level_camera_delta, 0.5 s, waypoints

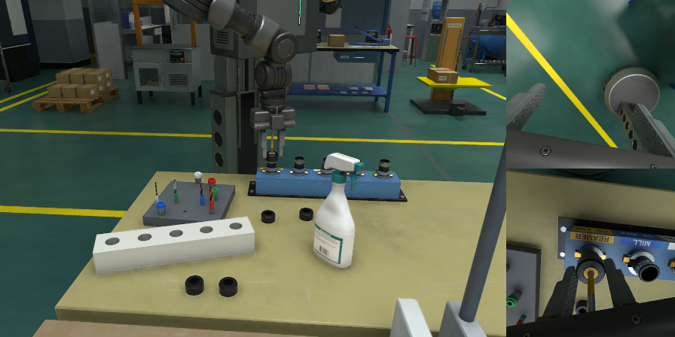R 52 384 1009, 0 100 0, 97 0 26, 34. L 648 61 1520, 0 100 0, -79 0 -61, 110. Base. Camera 503, 0 39 92, 100 0 0

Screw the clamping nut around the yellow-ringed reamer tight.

R500499499500565500490 L500499501 B500500501
